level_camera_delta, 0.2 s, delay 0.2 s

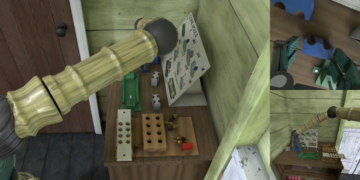R 42 983 1093, 0 100 0, 8 0 -100, 78. Base. Camera 1852, 0 74 67, 100 0 0

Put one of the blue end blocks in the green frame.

R500506500500500500500
